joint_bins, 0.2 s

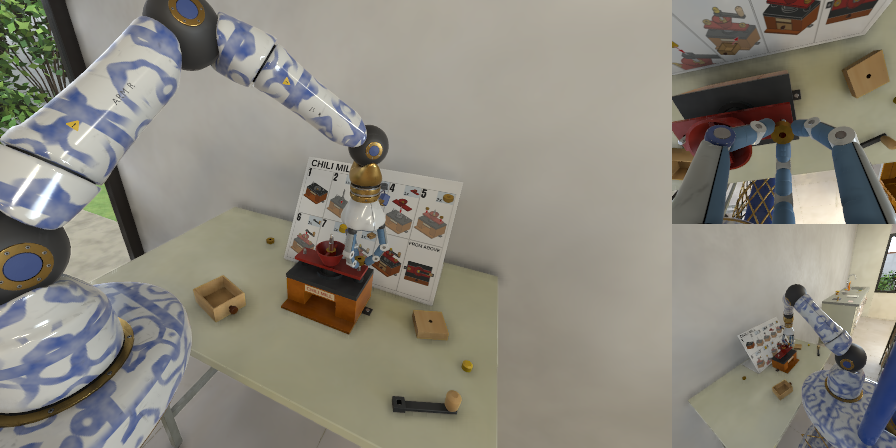R joints -4 46 -40 93 34 54 78, 524 -202 146, 0 -1 -100, -59 -81 0, 20, tips 0 -20 145, 15 9 145, -15 8 145. Torso joints 587. Base. Camera 7 -428 530, 77 43 -47, 50 -86 3

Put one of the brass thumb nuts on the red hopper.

129 129 129 128 129 128 127 11 128 128 128 128 128 128 128 128 128 128 128 128 128
